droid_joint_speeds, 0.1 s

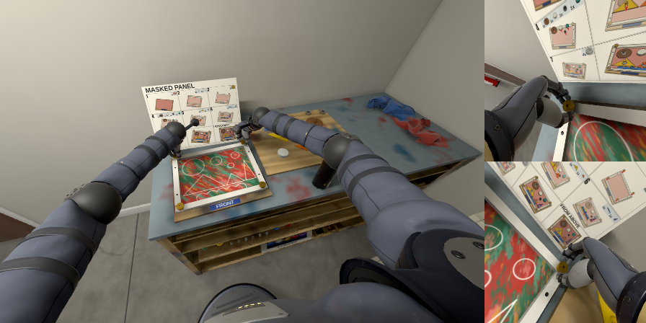R joints 67 27 -76 52 64 -44 12, 731 -213 919, 0 -1 -100, 96 26 0, 23, tips 15 27 125, 24 66 125, 6 65 126, -10 40 66, -21 39 60. L joints 67 2 -72 39 26 -72 79, 731 107 920, 0 0 -100, -82 -58 0, 21, tips 15 -28 124, 24 -65 125, 6 -64 125, -10 -40 66, -21 -39 59. Torso joints 791. Base. Head -17 49. Camera 125 -23 1499, 63 -19 -75, -29 -96 0

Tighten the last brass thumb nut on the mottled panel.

[-0.01, -0.01, -0.06, 0.18, -0.65, -0.15, 1.14, 0.96, 0.010, 0.083, -0.035, -0.010, -0.045, -0.011, 0.000, -0.043, -0.016, 0.000, 0.000, -0.010, 0.000, 0.000, -0.010, -0.08, 0.29, 0.01, 0.42, 0.10, 0.28, -0.50, 0.96, 0.006, -0.060, -0.027, -0.005, 0.033, -0.012, 0.000, 0.027, -0.014, 0.000, 0.000, 0.000, 0.000, 0.000, -0.010, 0.000, 0.000, 0.000, 0.00, 0.00, 0.00]
